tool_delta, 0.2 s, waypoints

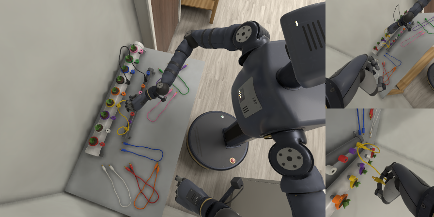R -251 909 358, -90 32 30, -32 0 -95, 0, tips 18 36 105, 19 57 107, 7 45 63, -10 43 56, -22 42 51. L 54 704 -54, 0 100 0, 83 0 -56, 11, tips 17 -29 106, 17 -66 108, 6 -43 74, -10 -40 66, -22 -39 60. Base. Camera 1106, -5 94 33, 100 5 0

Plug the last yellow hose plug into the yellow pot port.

R521497564498486500499t503515492i504483488m500500500r500499500l501500500 L500501500500500499499t500500500i500500500m500500500r500500500l500500500 B500500499
